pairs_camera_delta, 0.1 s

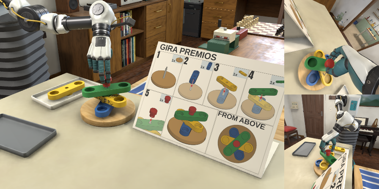R -124 -61 1026, 1 90 44, 0 44 -90, 33, tips 15 22 125, 24 70 126, 6 70 126, -10 40 66, -22 39 59. Base. Camera 544, 0 -90 -44

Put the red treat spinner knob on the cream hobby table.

position x=-1 y=+0 z=+1 rotation rx=+0.1 ry=+0.0 rz=+0.3 grip=-16 thumb thumb_x=+0 thumb_y=+8 thumb_z=-2 index index_x=-1 index_y=-4 index_z=-1 middle middle_x=+0 middle_y=-6 middle_z=-2 ring ring_x=+0 ring_y=+0 ring_z=-1 little little_x=+0 little_y=+0 little_z=+0 | base forward=+0 left=+0 turn_left=+0.0
